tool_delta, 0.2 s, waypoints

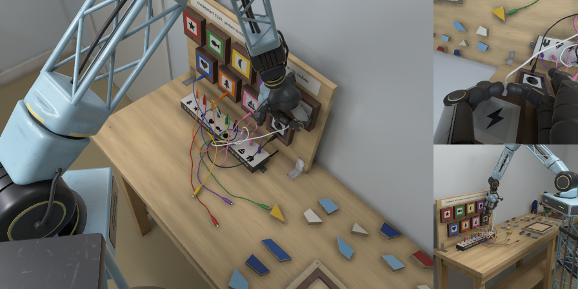R 214 910 757, 34 94 -6, -68 29 68, 4, tips 0 -15 158, 30 94 176, 0 12 161, -30 95 176. Base. Camera 1156, 0 80 60, 100 0 0

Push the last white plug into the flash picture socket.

R494502501500500498496t500520486i500500500m500469476r500500500 B500500500
